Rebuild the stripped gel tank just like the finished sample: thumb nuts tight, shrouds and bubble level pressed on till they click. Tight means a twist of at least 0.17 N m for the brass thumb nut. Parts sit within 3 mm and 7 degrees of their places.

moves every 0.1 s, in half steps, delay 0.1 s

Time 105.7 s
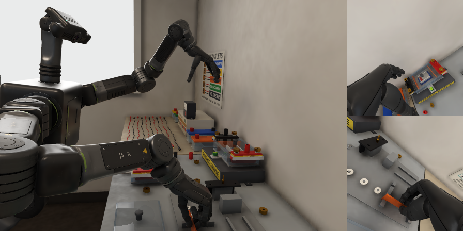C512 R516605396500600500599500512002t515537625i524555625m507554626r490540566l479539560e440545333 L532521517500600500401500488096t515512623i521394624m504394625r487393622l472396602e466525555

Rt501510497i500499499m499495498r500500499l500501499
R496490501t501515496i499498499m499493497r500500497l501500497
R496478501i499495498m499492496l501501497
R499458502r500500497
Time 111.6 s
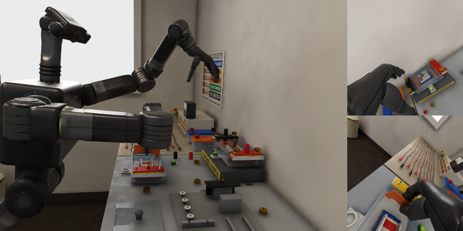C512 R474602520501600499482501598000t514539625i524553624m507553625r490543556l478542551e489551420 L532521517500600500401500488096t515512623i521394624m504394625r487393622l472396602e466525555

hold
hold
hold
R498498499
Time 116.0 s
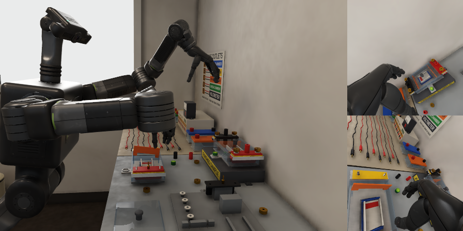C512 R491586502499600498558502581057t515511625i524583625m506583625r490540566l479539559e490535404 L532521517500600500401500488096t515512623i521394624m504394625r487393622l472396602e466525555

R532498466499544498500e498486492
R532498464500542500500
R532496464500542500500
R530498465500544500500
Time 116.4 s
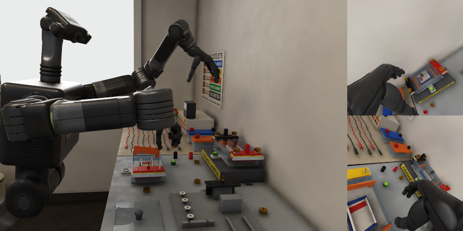C512 R498586495499600499579501561057t515511625i524583625m506583625r490540566l479539559e489533402 L532521517500600500401500488096t515512623i521394624m504394625r487393622l472396602e466525555

R532498466499544498500
R532498466499544498500
R532498464500544500500
R532498464500542500500
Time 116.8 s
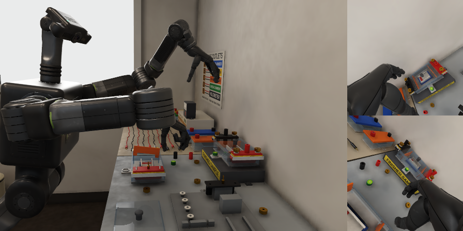C512 R504586489499600499594501535057t515511625i524583625m506583625r490540566l479539559e489532401 L532521517500600500401500488096t515512623i521394624m504394625r487393622l472396602e466525555

R532498464500542500500e499492502
R532498464499544498500
R530498467499544498500
R530498467500544500500
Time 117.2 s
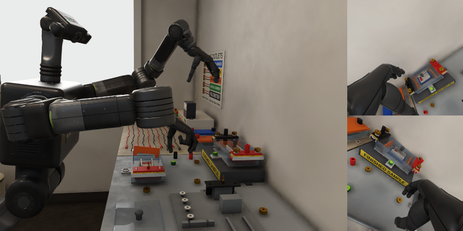C512 R510586483499600500599501511057t515511625i524583625m506583625r490540566l479539559e489531401 L532521517500600500401500488096t515512623i521394624m504394625r487393622l472396602e466525555

R532498466500544500500
R532498464500544500500
R532498464499542498500
R532498464499542498500
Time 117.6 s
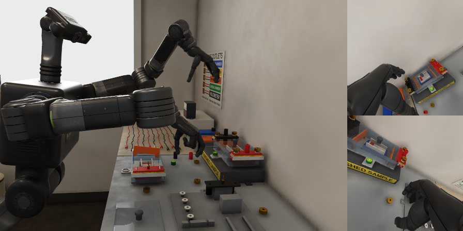C512 R517586476499600500597501477057t515511625i524583625m506583625r490540566l479539559e489532402 L532521517500600500401500488096t515512623i521394624m504394625r487393622l472396602e466525555

R532498464500542500500e501498510
R530498467500544500500e499490513
R532496466500544500500e497478513
R532496466500544500500e496472516
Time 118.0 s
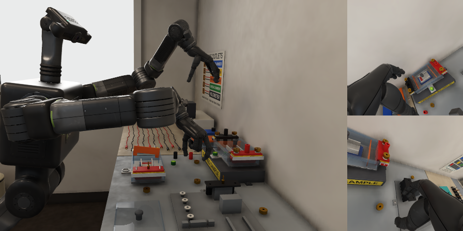C512 R524586469499600500587501451057t515511625i524583625m506583625r490540566l479539559e489532403 L532521517500600500401500488096t515512623i521394624m504394625r487393622l472396602e466525555

R532496464499544498500e496474518
R532498464499544498500e498486517
R530498465498542501500e500498516
R532498464500542500500e502508516
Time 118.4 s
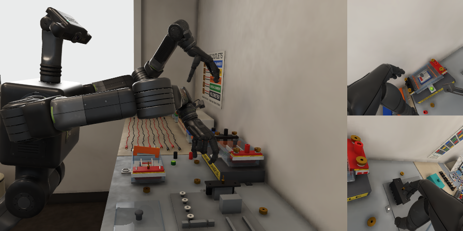C512 R530586463500600500569500427057t515511625i524583625m506583625r490540566l479539559e489527406 L532521517500600500401500488096t515512623i521394624m504394625r487393622l472396602e466525555

R532496464500542500500e502510516
R532498464499544498500e501508518
R530502465500544500500e501502525
R530506467500544500500e500500529
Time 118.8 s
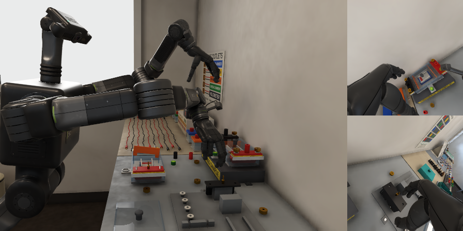C512 R537586456500600500545500411057t515511625i524583625m506583625r490540566l479539559e489528409 L532521517500600500401500488096t515512623i521394624m504394625r487393622l472396602e466525555

R530512467500542500500e500506529
R526528472499534498500e505528526
R518542476499526498500e505536517
R509548487500514500500e504536514
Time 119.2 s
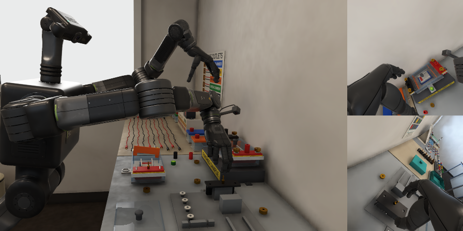C512 R543588450500600500519500402057t515511625i524583625m506583625r490540566l479539559e489530414 L532521517500600500401500488096t515512623i521394624m504394625r487393622l472396602e466525555

R502540493500506500500e503526510
R498524499
hold
hold
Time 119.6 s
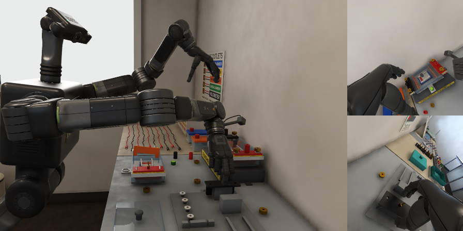C512 R544597448500600500512500401057t515511625i524583625m506583625r490540566l479539559e490535415 L532521517500600500401500488096t515512623i521394624m504394625r487393622l472396602e466525555

hold
R499514498t500506500i500494500m500494500
R501530498t500511500i500489500m500489500
R500530500t500507500i500492500m500491500
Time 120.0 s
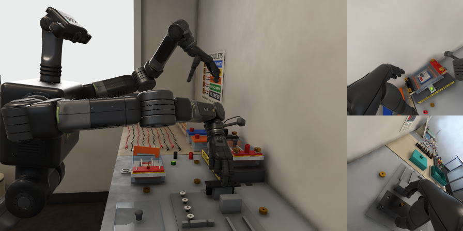C512 R544597448500600500513500401056t515511625i524582625m506583625r490540566l479539559e490536415 L532521517500600500401500488096t515512623i521394624m504394625r487393622l472396602e466525555

R500514500t501511498i499495499m500496499r500500499
Rt502525494i499489498m499489497r500500497l500501498
Rt504539486i498481495m499483494l500500497
Rt504539485i498479495m499480493r500500497l501500497
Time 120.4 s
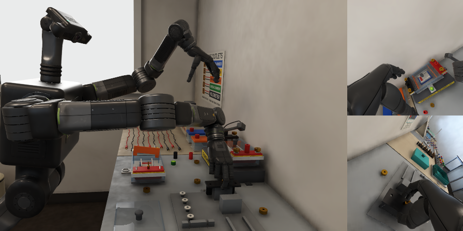C512 R545602448500600500513500401037t515522624i524574625m506574625r490540564l479539558e490538416 L532521517500600500401500488096t515512623i521394624m504394625r487393622l472396602e466525555

Rt504539484i498478494m500479492r500500497l501501498
Rr500500497l501501498
Rt503536487i498479495m499481494r500500497l500500498
Rt502530490i498483496m499484495r500500497l500500498
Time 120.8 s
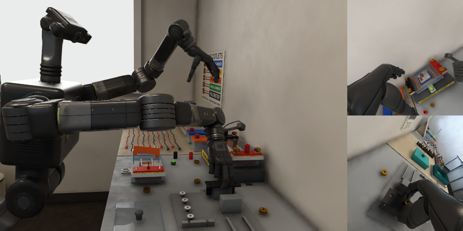C512 R544602448500600500513500401035t515523624i524573625m507573625r490540561l479540555e490538416 L532521517500600500401500488096t515512623i521394624m504394625r487393622l472396602e466525555

R498490499t502523494i498488498m499488497l500500498
R498478499t502516496i499491498m500492498r500501497l500501498
R493464504502494499500t501512498i499493499m499494499l500501498
R483460515501482498500t501508498i499495499m499495499
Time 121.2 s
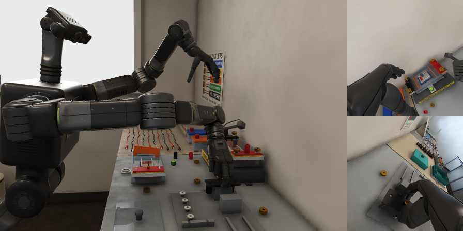C512 R544599448500600500513500401037t515522624i524573625m507574625r491540558l479540552e490537416 L532521517500600500401500488096t515512623i521394624m504394625r487393622l472396602e466525555

R474462526499470498500t501510498i499494499m500494498r499501499l500501499
R468474534500462500500t502517496i499491498m500491497r499502500e497470488
R464482537501458502500t502526493i499487497m500488496
R463490539501456502500t503534489i498483496m499484495r500502500
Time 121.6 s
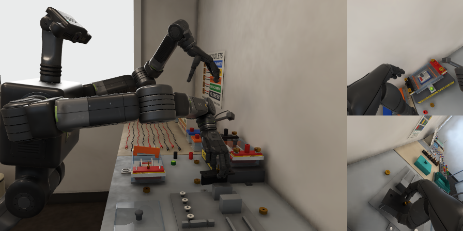C512 R540594454500600500533500405037t515521624i524573625m507573625r490542557l478541551e489532413 L532521517500600500401500488096t515512623i521394624m504394625r487393622l472396602e466525555

R463490539500456500500t503535488i498483496r500501499
R463492539500456500500m499483494
R463490539500458500500t503533489m500484495
R463492539500456500500t503529491i499484496m500485495
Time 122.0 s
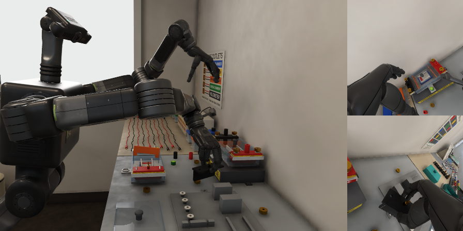C512 R533592461500600500559500419036t515522624i524573625m506573625r490543556l478541551e489529410 L532521517500600500401500488096t515512623i521394624m504394625r487393622l472396602e466525555

R463492539500456500500t502526492i499487497m500488496e497484497
R462492537500456500500t502522494i499489498m499490497e497484497
R464492537500458500500t502519496i499491499m499491498e497486497
R465492539502456499500t502517496m499492498e497488497
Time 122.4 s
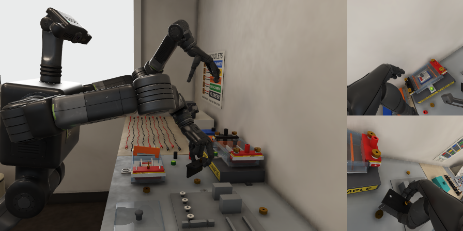C512 R526591469500600500580500439036t515521624i524573625m506573625r490543556l478541551e488526410 L532521517500600500401500488096t515512623i521394624m504394625r487393622l472396602e466525555

R463492539502456501500t501515497i499491498
R463490539501456502500t501513497i499493498m500493498
R463492539500456500500i499492498
R463492539500456500500t502518496i499491498m500491497
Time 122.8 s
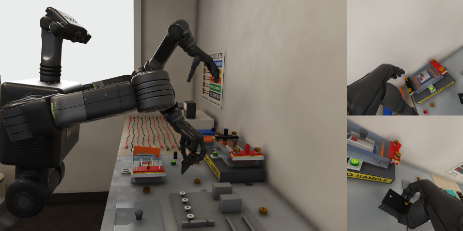C512 R520590477499600500594501465037t515521624i524573625m506573625r490543556l478541551e488524409 L532521517500600500401500488096t515512623i521394624m504394625r487393622l472396602e466525555

R463492539502456499500t502525493i498488497m500488496
R463490539502456499500t503531490i498485496m499486495
R463490539500456500500t503532490i498484496m499485495e498492501
R463492539500456500500t503532490e499494502
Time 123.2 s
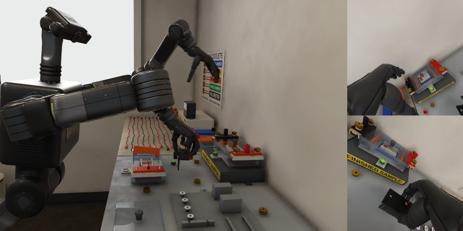C512 R513589485500600500600500494036t515521624i523572625m506573625r490543556l478541551e488523409 L532521517500600500401500488096t515512623i521394624m504394625r487393622l472396602e466525555

R463492539500456500500e499494502
R463492539502456499500t503530491i499485497m500486496
R463490539500456500500t503527492i499487497m500488496
R462492537500456500500t502524494i499488498m500489497
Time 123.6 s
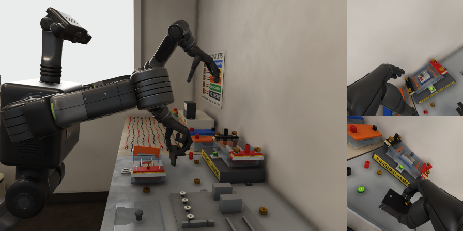C512 R506588493500600500597500523036t515521624i524572625m506573625r490543556l478541551e487522409 L532521517500600500401500488096t515512623i521394624m504394625r487393622l472396602e466525555

R462492537500456500500t502521495i499490498m499491497
R463492539502456501500t502519496
R463492539502458501500t502517496i499491498m499492498e500502508
R463492539500458500500i499492498e499500513
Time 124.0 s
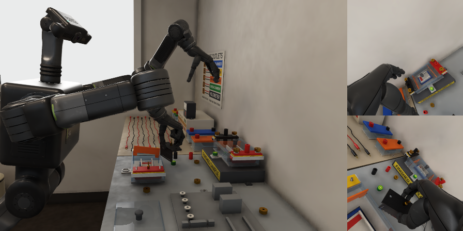C512 R499587501500600500586500551037t515521624i524572625m506573625r490543556l478541551e488523410 L532521517500600500401500488096t515512623i521394624m504394625r487393622l472396602e466525555

R463492539500456500500t502518496i499491498m500492498e500502515
R463492539500456500500t502522495i499489498m500490497e501506512
R464494537502456499500t502527493i499486497m500487496e501508512
R464490537502456499500t502528492
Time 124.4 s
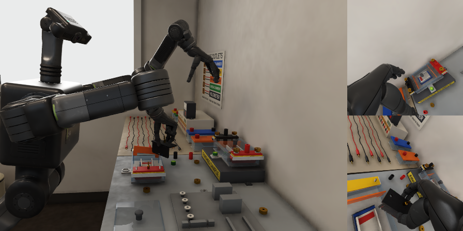C512 R493586509500600499568501573036t515521624i524573625m506573625r490543556l478541551e488523413 L532521517500600500401500488096t515512623i521394624m504394625r487393622l472396602e466525555

R462492537500456500500t502527493
R463492539500456500500t502525493i498487497m499488496
R463490539500456500500t502524494
R463490539502456501500t502522495i498488498m500489497
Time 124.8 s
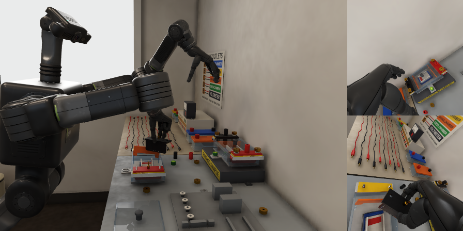C512 R486584516500600499544500590036t515521624i524573625m506573625r490543556l478541551e488524416 L532521517500600500401500488096t515512623i521394624m504394625r487393622l472396602e466525555

R462492537502456501500t502521495i499489498m500490497
R464492537502456499500
R464494537500458500500t501520495i499490497m500491497
R463496539500458500500t501519496i499491498
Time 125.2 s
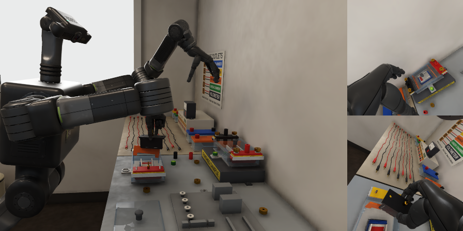C512 R479583524500600500516500599036t515521624i524572625m506573625r490543556l478541551e488528422 L532521517500600500401500488096t515512623i521394624m504394625r487393622l472396602e466525555

R466502534500460500500t501518496m500492498
R471510529502466499500t502520495i499490498m499491497e495524536
R480520518502476499500t502521495m499490497
R488530509500486500500
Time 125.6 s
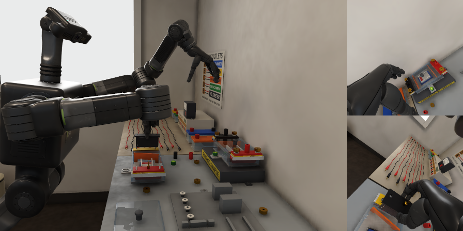C512 R473585531500600500491500600037t515521624i524572625m506573625r490543556l478541551e487533429 L532521518500600500401500488096t515512623i521394624m504394625r487393622l472396602e466525555

R496526501t502523494i499489498
R498516499i499488498m500489497
hold
hold
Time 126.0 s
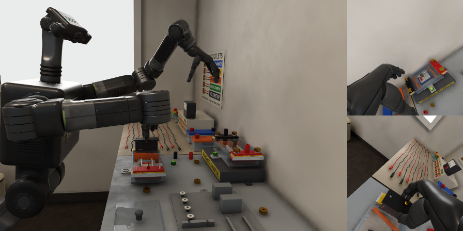C512 R473589532500600500487500599036t515521624i524572625m506573625r490543556l478541551e487536431 L532521517500600500401500488096t515512623i521394624m504394625r487393622l472396602e466525555

hold
Rt502521495i499490497m499490497
Li501500500r500508501l500501501
Li502500500m501500500r500538496l502520507
Lm502500500r502563471l505552499
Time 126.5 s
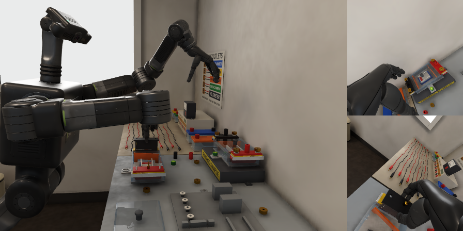C512 R473589532500600500487500599036t515521624i524572625m506573625r490543556l478541551e487536431 L532521517500600500401500488096t515512623i522395624m504394625r488398622l472397603e466525555

Li502500500r502555450l507563472
Lr502529451l505543452
Lr501506472
Ll500500481
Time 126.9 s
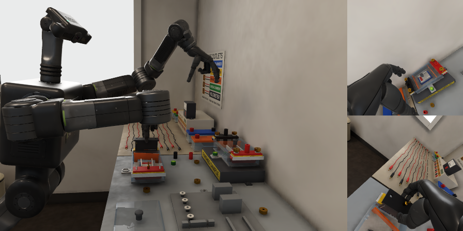C512 R473589532500600500487500599036t515521624i524572625m506573625r490543556l478541551e487536431 L532521517500600500401500488096t515512623i524395624m506394625r489460572l479462571e466525555

Lr501499497
R498482494t502524494i499488498m500489497 L491510505500502500500t500495501i500509501m500506500r500499498l501500498e491506519
R499458490t502525493m500488496 L480534518500504500500t500489501i500514501m500511500e478518548
R502440470 L466558534500506500500t500489501i500514500m500512500r500500499e459526578
